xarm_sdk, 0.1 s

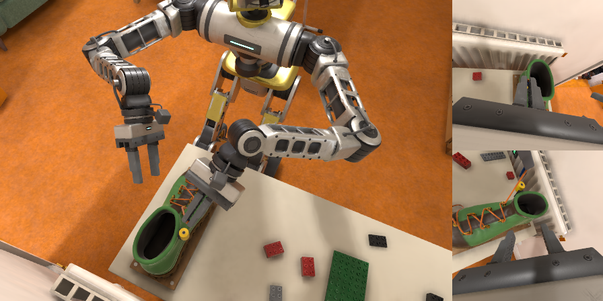R 579 -30 234, 61 41 -67, 77 -12 63, 50. L 630 115 245, 74 -23 -63, -22 -97 10, 5. Base. Camera 793 255 862, -48 -20 -85, -43 90 3
right.set_servo_cartesian([579.5, -29.5, 233.7, 136.9, -23.1, 101.2])
right.set_gripper_position(390)
left.set_servo_cartesian([630.3, 114.8, 245.0, 171.3, -50.3, -5.8])
left.set_gripper_position(35)
base.move(0.0, 0.0, 0.0)

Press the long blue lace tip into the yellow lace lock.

right.set_servo_cartesian([579.4, -29.4, 233.7, 136.9, -23.1, 101.3])
left.set_servo_cartesian([639.1, 106.7, 235.9, 177.9, -51.8, -13.3])
left.set_gripper_position(0)
